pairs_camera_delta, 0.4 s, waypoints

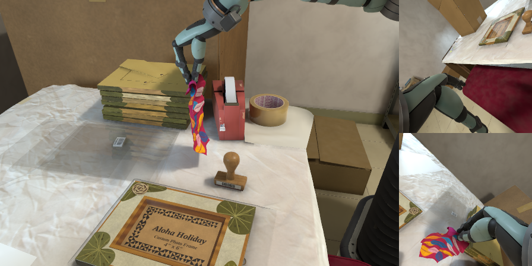R -16 -105 586, 2 85 53, -91 -21 35, 0, tips 11 34 106, 19 42 105, 4 42 106. L 401 46 464, 2 85 53, 60 -43 67, 81, tips 13 10 103, 18 -89 104, 3 -89 105. Camera 418, -2 -85 -53

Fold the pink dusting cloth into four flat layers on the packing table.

R: position x=+5 y=-2 z=-3 rotation rx=+0.0 ry=+0.2 rz=-0.4 grip=+1 thumb thumb_x=+3 thumb_y=+15 thumb_z=-5 index index_x=-2 index_y=-10 index_z=-4 middle middle_x=+0 middle_y=-5 middle_z=-2 | L: position x=+0 y=+0 z=+0 rotation rx=-0.2 ry=+0.1 rz=-0.1
